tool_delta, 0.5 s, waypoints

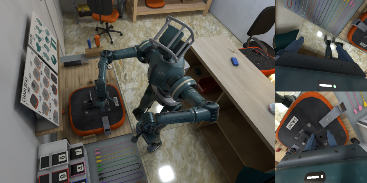R -162 1054 683, 0 100 0, -20 0 -98, 37. L 98 890 382, 0 100 0, -52 0 85, 110. Base. Camera 1277, 6 78 62, 100 -7 0

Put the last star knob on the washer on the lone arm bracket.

R515539549500500473490 L500500501500500500500 B500500500
